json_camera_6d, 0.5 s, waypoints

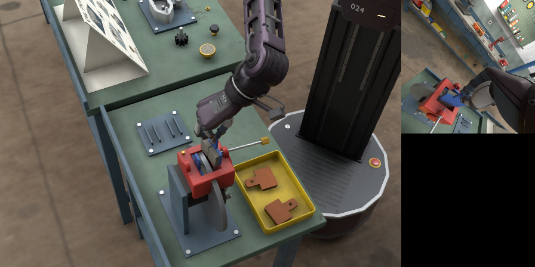R 26 6 1039, -4 50 86, -93 30 -22, 0, tips 12 31 104, 20 42 105, 5 45 105, -9 36 47, -18 35 43. Base. Camera 1952, 0 -59 -81
{"arm": {"position": [0.026, 0.006, 1.039], "rotation": [0.372, 0.809, -0.455, -0.928, 0.305, -0.216], "gripper": 0.000, "thumb": [0.012, 0.031, 0.104], "index": [0.020, 0.042, 0.105], "middle": [0.005, 0.045, 0.105], "ring": [-0.009, 0.036, 0.047], "little": [-0.018, 0.035, 0.043]}, "base": [0.000, 0.000, 0.000]}

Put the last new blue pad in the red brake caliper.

{"arm": {"position": [0.026, 0.014, 1.049], "rotation": [0.210, 0.863, -0.460, -0.977, 0.167, -0.134], "gripper": 0.000, "thumb": [0.016, 0.045, 0.099], "index": [0.018, 0.037, 0.103], "middle": [0.004, 0.040, 0.102], "ring": [-0.009, 0.035, 0.047], "little": [-0.018, 0.035, 0.043]}, "base": [0.000, 0.000, 0.000]}
